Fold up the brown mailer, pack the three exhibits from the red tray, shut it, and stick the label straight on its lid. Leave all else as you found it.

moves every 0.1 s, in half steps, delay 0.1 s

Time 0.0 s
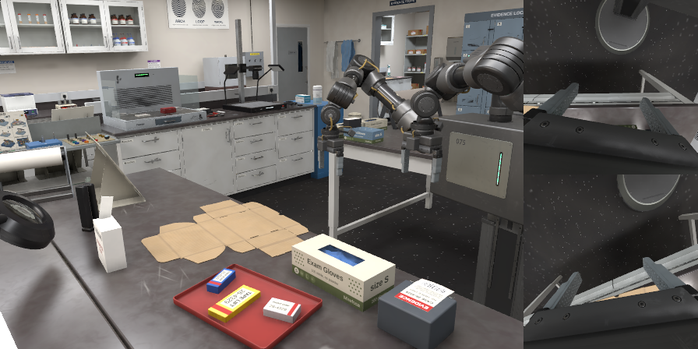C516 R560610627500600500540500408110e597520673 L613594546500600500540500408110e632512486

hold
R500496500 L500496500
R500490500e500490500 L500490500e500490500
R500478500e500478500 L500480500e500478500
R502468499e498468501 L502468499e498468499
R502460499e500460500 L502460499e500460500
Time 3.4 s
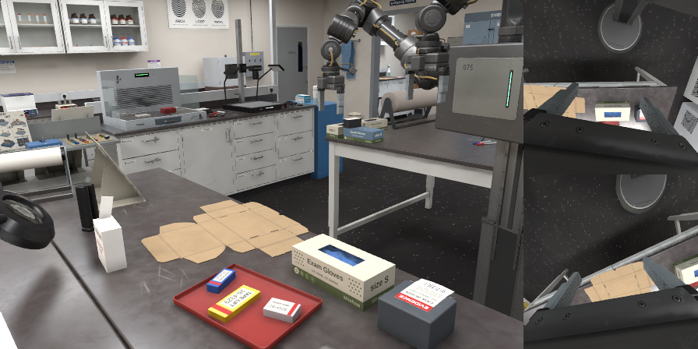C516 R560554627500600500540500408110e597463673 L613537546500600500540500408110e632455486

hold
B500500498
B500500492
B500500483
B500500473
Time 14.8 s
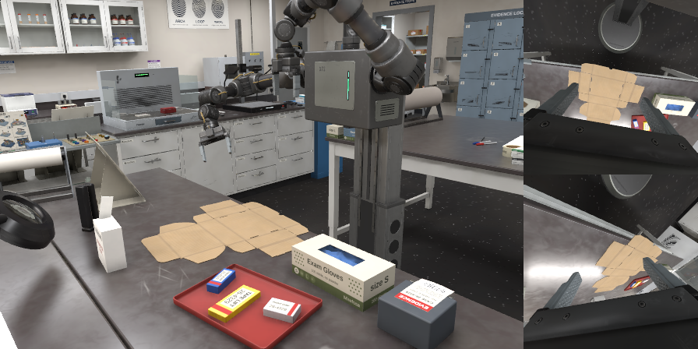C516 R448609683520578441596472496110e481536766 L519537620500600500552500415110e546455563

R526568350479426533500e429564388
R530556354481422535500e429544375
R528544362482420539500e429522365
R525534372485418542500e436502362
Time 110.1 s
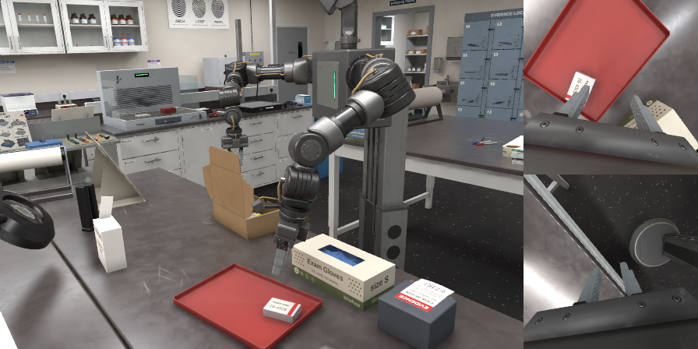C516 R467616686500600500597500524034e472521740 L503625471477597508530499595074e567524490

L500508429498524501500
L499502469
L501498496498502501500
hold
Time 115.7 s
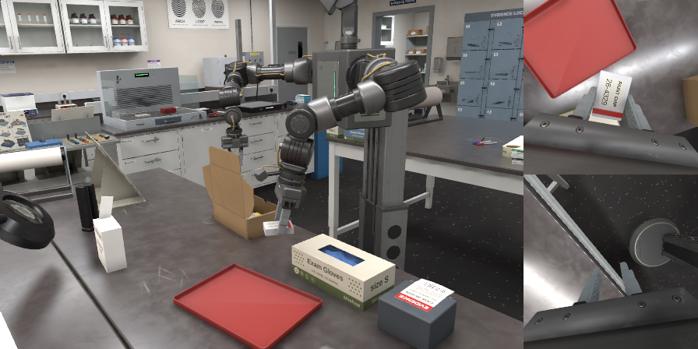C516 R467616686500600500597500524034e472521740 L504612504476597497487500599049e575521489

L503498610500462500500
L503496608500462500500e411492522
L503496610502462499500
L501496608502462499500
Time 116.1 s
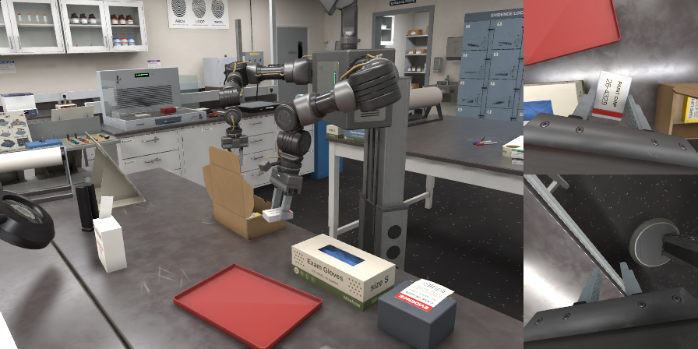C516 R467617686500600500597500524034e472521740 L505612526477597491462500592049e562521491

L499500611501470498500
L495502608499480498500e363478578
L486508608e368480589
L475512605500496500500e380490596
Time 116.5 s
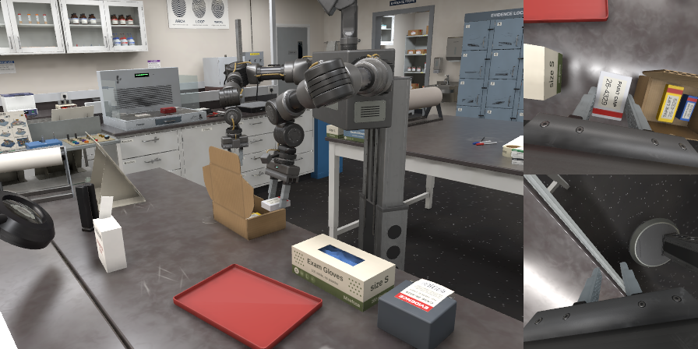C516 R467616686500600500597500524034e472521740 L504612548480597487445500584049e537519503

L469520605e391500603
L461524599e403498608
L459532594e419512601
L459544585e438532587
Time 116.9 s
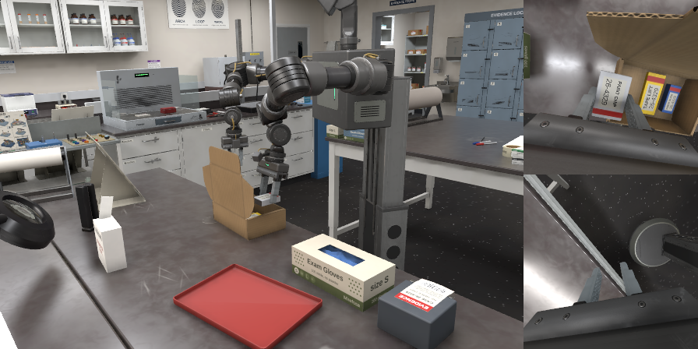C516 R467617686500600500597500524034e472521740 L497616569480597487445500583049e514517524

L466566560e462554563
L470588534e486582536
L483594511e501586512
L494586500e511578501
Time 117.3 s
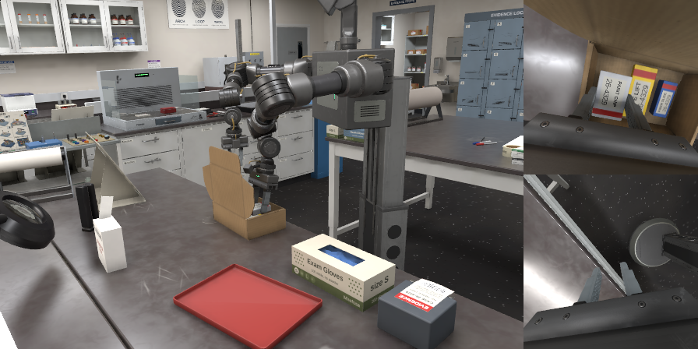C516 R467617687500600500597500524034e472521740 L490631580481597487445500583049e505528538

L501566496e510554499
L503544497
L502522499
L502512499500500500510
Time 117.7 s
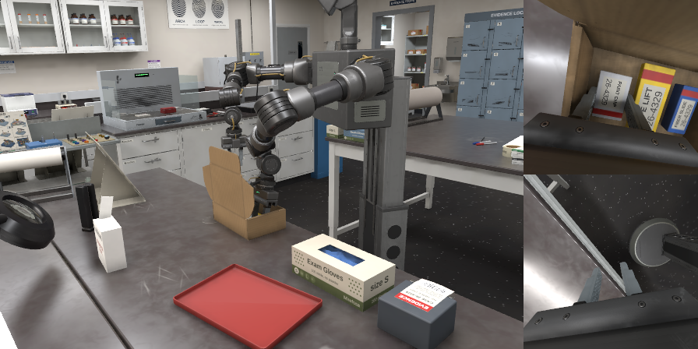C516 R467616686500600500597500524034e472521740 L490643580480597487445500583049e506540539

L500504500500500500507
hold
hold
hold
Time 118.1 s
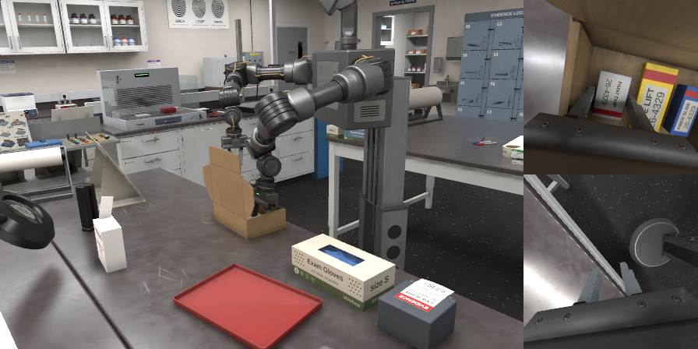C516 R467617686500600500597500524034e472521741 L490644580480597487445500583056e506541539

hold
L503458503
L506418505500498500500
L507414502502490499500
L508440500502480499500
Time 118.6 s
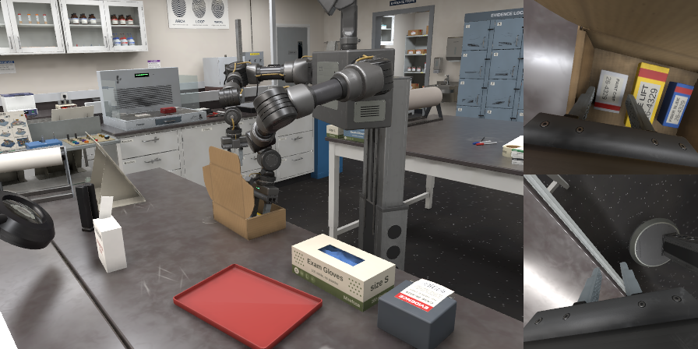C516 R467617686500600500597500524034e472521740 L490636581480597487444499583056e505536538

L506464498504470499500
L504478499506464498500
L503484497506462498500e498484501
L506486498506462498478e495476506
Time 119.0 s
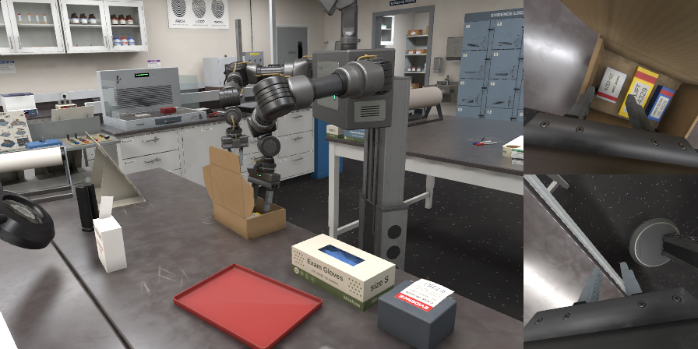C516 R467616686500600500597500524034e472521740 L492627581483598487430497571056e505529538

L506486500506464498500e496476501
L506484500508464498500
L506484498508462498500
L507486496506462498500
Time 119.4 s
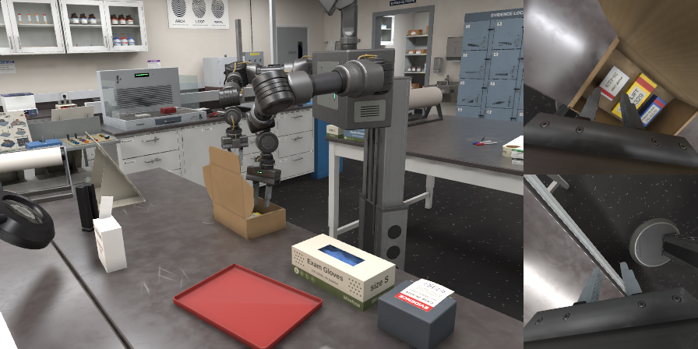C516 R467616686500600500597500524034e472521740 L493624581487598487414495550034e505525538

L507488496506462498500e501480496
L508486498506462498500e498468501
L508486500506462498500e499474498
L508484500506464498500e504484493
